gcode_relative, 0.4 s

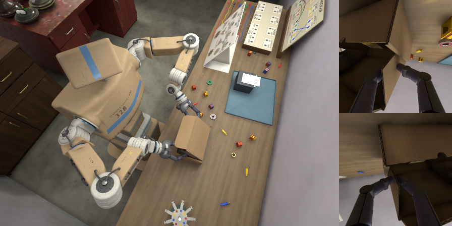R 484 -99 905, 80 33 -51, -24 94 23, 1, tips 0 -12 146, 0 5 146. L 487 89 909, 80 -36 -49, 28 93 -23, 0, tips 0 9 144, 0 -6 145. Base. Camera 513 -301 1785, -20 39 -90, 91 41 -3

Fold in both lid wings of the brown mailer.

T1 G91 G1 X-20.0 Y-18.2 Z8.0 A-0.7 B5.4 C5.5 S51.4
T1 M100 (thumb) 0.0 -28.6 -0.7
T1 M100 (index) 0.0 26.6 0.2
